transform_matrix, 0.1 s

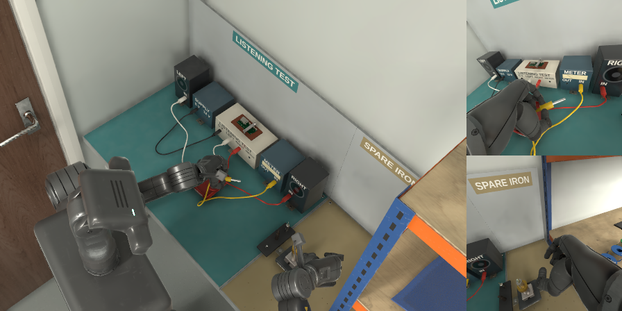R 497 -117 1004, 32 56 -77, 87 -50 0, 11, tips 17 29 106, 18 65 108, 6 44 75, -10 40 66, -22 39 59. L 439 251 908, 36 -25 -90, -69 -72 -8, 1, tips 18 -35 105, 19 -57 107, 7 -45 62, -10 -43 56, -22 -41 51. Base. Camera -63 -465 2311, 34 46 -82, 85 -53 5
right matrix: 0.382 0.866 0.323 0.497 0.664 -0.500 0.556 -0.117 0.643 0.002 -0.766 1.004; gripper: 0.011; thumb: 0.017 0.029 0.106; index: 0.018 0.065 0.108; middle: 0.006 0.044 0.075; ring: -0.010 0.040 0.066; little: -0.022 0.039 0.059
left matrix: 0.628 -0.690 0.360 0.439 -0.649 -0.720 -0.248 0.251 0.430 -0.078 -0.899 0.908; gripper: 0.001; thumb: 0.018 -0.035 0.105; index: 0.019 -0.057 0.107; middle: 0.007 -0.045 0.062; ring: -0.010 -0.043 0.056; little: -0.022 -0.041 0.051
base: 0.000 0.000 0.000

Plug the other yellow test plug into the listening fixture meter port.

right matrix: 0.382 0.866 0.323 0.497 0.663 -0.500 0.557 -0.117 0.644 0.001 -0.765 1.004; index: 0.017 0.065 0.107; middle: 0.006 0.044 0.074; ring: -0.010 0.040 0.067; little: -0.021 0.040 0.059
left matrix: 0.756 -0.503 0.418 0.462 -0.491 -0.859 -0.145 0.269 0.432 -0.096 -0.897 0.897; gripper: 0.000; thumb: 0.021 -0.055 0.093; index: 0.022 -0.038 0.094; little: -0.021 -0.041 0.051
